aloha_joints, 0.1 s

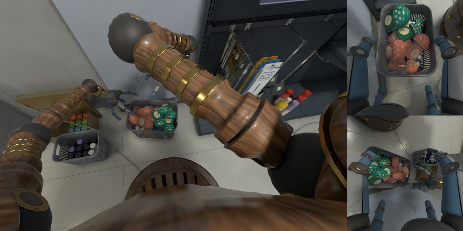R joints -41 96 124 92 96 91 78, 643 -38 557, -22 55 -80, 67 69 28, 195, tips 0 -110 179, 109 0 179, 0 109 179, -109 0 179. L joints 46 55 -94 59 -81 70 -142, 699 220 335, -13 -57 -81, -82 -40 42, 195, tips 0 110 179, 110 0 179, 0 -110 179, -110 0 179. Torso joints 11. Camera 99 -9 1236, 46 -9 -88, -18 -98 0
[0.798, 0.959, -1.637, 1.022, -1.416, 1.221, -2.481, 1.00, 0.000, 0.110, 0.179, 0.110, 0.000, 0.179, 0.000, -0.110, 0.179, -0.110, 0.000, 0.179, -0.723, 1.679, 2.163, 1.611, 1.683, 1.583, 1.369, 1.00, 0.000, -0.110, 0.179, 0.109, 0.000, 0.179, 0.000, 0.109, 0.179, -0.109, 0.000, 0.179, 0.011]

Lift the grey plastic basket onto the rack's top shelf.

[0.790, 0.954, -1.635, 1.008, -1.415, 1.217, -2.490, 1.00, 0.000, 0.110, 0.179, 0.110, 0.000, 0.179, 0.000, -0.110, 0.179, -0.110, 0.000, 0.179, -0.695, 1.639, 2.199, 1.627, 1.746, 1.543, 1.329, 1.00, 0.000, -0.110, 0.179, 0.109, 0.000, 0.179, 0.000, 0.109, 0.179, -0.109, 0.000, 0.179, 0.011]
